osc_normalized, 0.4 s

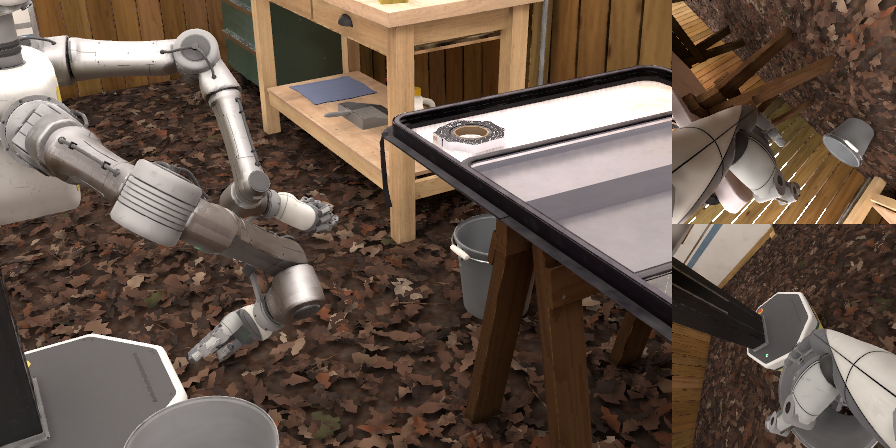R 230 -466 613, -93 -3 -36, 19 82 -54, 54, tips 11 3 134, 16 99 136, 7 47 80, -11 44 71. L 668 -58 610, 80 56 -21, -47 81 35, 39, tips 12 -13 134, 16 -89 136, 7 -47 80, -11 -44 71. Camera -8 -1660 1472, 36 81 -46, 90 -43 -5

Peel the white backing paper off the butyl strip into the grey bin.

[-0.004, 0.003, 0.079, 0.000, 0.000, 0.000, -0.04, 0.000, 0.000, 0.000, 0.000, 0.000, 0.000, 0.000, 0.000, 0.000, 0.000, 0.000, 0.000, 0.000, 0.000, 0.000, 0.000, 0.000, 0.000, 0.25, 0.000, 0.000, 0.000, 0.000, 0.000, 0.000, 0.000, 0.000, 0.000, 0.000, 0.000, 0.000]
